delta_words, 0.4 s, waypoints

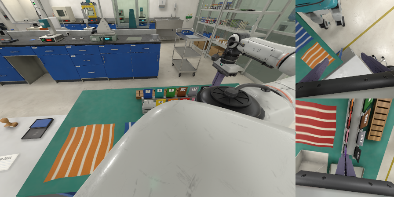R 396 375 506, 0 100 0, -8 0 100, 3. L -377 214 -79, 0 100 0, -47 0 -88, 128. Base. Head -62 42. Camera 552, 0 67 74, 100 0 0

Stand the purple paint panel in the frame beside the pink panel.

R down 45 tipaway 0 close 3 L right 0 B500500500 E500500
